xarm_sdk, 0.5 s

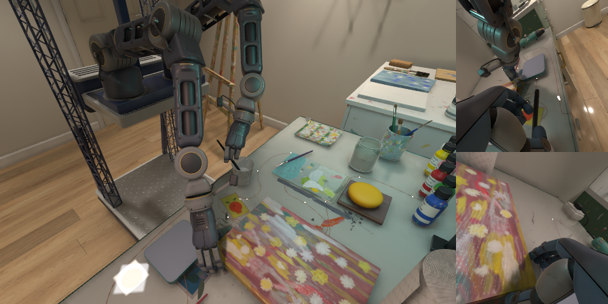R 841 -310 16, 18 17 -97, 66 -75 0, 58, tips 13 5 104, 18 73 105, 3 79 105, -10 79 102. L 689 -102 92, -19 -11 -97, -50 87 0, 14, tips 14 -21 91, 14 -59 92, 5 -36 62, -8 -34 56. Camera 1047 -514 519, -52 61 -60, 76 65 0
right.set_servo_cartesian([841.1, -310.1, 15.6, -179.8, -14.2, 41.4])
right.set_gripper_position(616)
right.move_thumb(13.1, 4.7, 104.1)
right.move_index(18.4, 72.8, 105.0)
right.move_middle(3.4, 78.8, 105.2)
right.move_ring(-10.4, 79.3, 102.2)
left.set_servo_cartesian([689.3, -102.5, 91.7, 179.9, -12.9, -149.9])
left.set_gripper_position(145)
left.move_thumb(13.9, -21.1, 90.5)
left.move_index(14.0, -58.7, 91.6)
left.move_middle(5.4, -36.2, 62.1)
left.move_ring(-8.5, -33.9, 55.5)

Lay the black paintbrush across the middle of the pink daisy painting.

right.set_servo_cartesian([841.3, -310.1, 15.7, -179.8, -14.2, 41.4])
right.set_gripper_position(593)
right.move_thumb(13.9, 6.0, 104.2)
right.move_index(18.3, 71.5, 105.0)
right.move_middle(3.4, 78.4, 105.4)
right.move_ring(-10.5, 79.7, 102.2)
left.set_servo_cartesian([689.5, -99.7, 92.9, 180.3, -13.2, -150.0])
left.set_gripper_position(55)
left.move_thumb(14.9, -25.1, 90.5)
left.move_index(14.8, -49.7, 91.6)
left.move_middle(5.5, -36.7, 61.6)
left.move_ring(-8.5, -33.8, 55.2)
